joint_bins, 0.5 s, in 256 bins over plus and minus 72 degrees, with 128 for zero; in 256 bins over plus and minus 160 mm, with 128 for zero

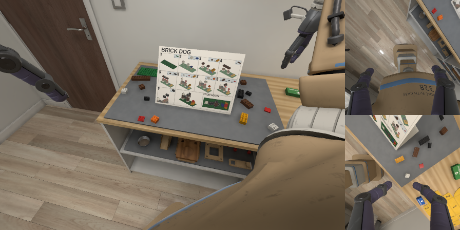R joints 148 26 90 78 69 54 -115, 201 -660 337, 0 0 -100, -1 -100 0, 46, tips 0 -32 146, 0 31 147. L joints 170 -6 -124 84 -50 82 -83, 280 51 468, 0 0 -100, 0 -100 0, 126, tips 0 75 146, 0 -74 147. Torso joints 513. Base. Head -38 48. Camera 81 -51 580, 53 -41 -74, -62 -79 0

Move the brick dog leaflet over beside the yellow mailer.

128 128 128 128 128 128 128 93 128 128 128 128 128 128 128 128 128 128 128 128 128 255 128 128 128 128 128 128 128 101 90 159 128 128
